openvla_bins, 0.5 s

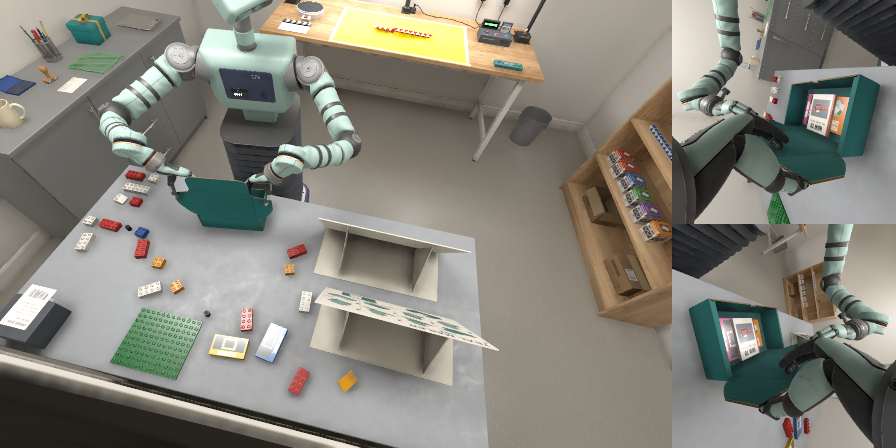R -472 -95 961, 6 85 52, 95 -20 23, 48, tips 12 8 104, 18 69 105, 4 70 105. L -253 -76 968, -23 83 51, 92 36 -17, 48, tips 12 -9 104, 17 -70 105, 4 -70 105. Base. Camera 1741, 7 -57 -82

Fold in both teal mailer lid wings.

133 122 132 123 166 183 149 128 129 128 128 128 128 128 128 128 124 121 133 133 91 73 152 128 128 128 128 128 128 128 128 128 128 128 128
